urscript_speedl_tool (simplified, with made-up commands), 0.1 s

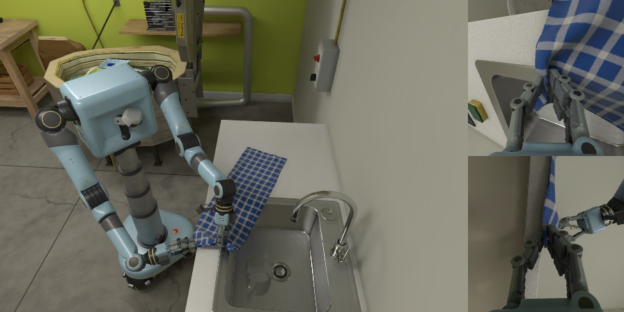R -175 1119 696, 95 -10 29, -15 -98 15, 3. L -58 1079 673, -9 90 -43, 18 43 88, 6. Camera 2031, -1 68 74, 100 1 0

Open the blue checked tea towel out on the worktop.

right: speedl(in_tool([0.002, 0.013, 0.002, 0.00, 0.00, 0.00]), a=5)
right: rq_move(255)
left: speedl(in_tool([0.000, 0.000, 0.000, 0.00, 0.00, 0.00]), a=5)
left: rq_move(244)
